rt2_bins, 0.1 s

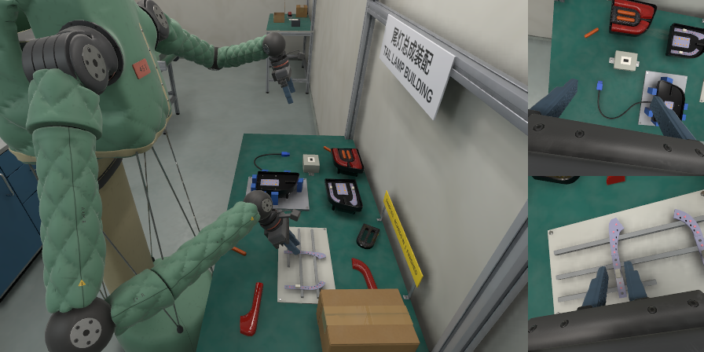R 608 -229 838, 58 0 -82, -1 -100 0, 26. L 595 337 1123, 36 -4 -93, -10 -99 0, 110. Base. Camera 537 -925 1616, -3 81 -58, 100 4 0

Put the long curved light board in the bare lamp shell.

0 128 128 126 128 128 128 195 128 128 128 128 128 128 0 128 128 128
